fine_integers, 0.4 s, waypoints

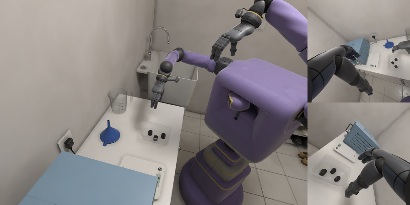R 527 -276 210, 17 11 -98, 80 57 20, 83, tips 17 -11 104, 26 92 107, 7 92 107. L 411 -50 555, 0 0 -100, -100 0 0, 83, tips 17 11 104, 26 -92 107, 7 -92 107. Camera 965 315 775, -45 -65 -61, -85 52 8
52678,-27571,21016,13914,26887,2685,8260,1666,-1085,10421,2632,9179,10655,718,9179,10655,41099,-5028,55455,22207,-22218,-43,8260,1677,1079,10424,2632,-9178,10656,718,-9178,10656

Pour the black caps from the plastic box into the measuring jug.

51795,-25399,15624,12583,27271,3680,8260,1666,-1081,10422,2632,9174,10657,718,9174,10657,41117,-5019,55478,22207,-22218,-16,8260,1677,1079,10424,2632,-9178,10656,718,-9178,10656
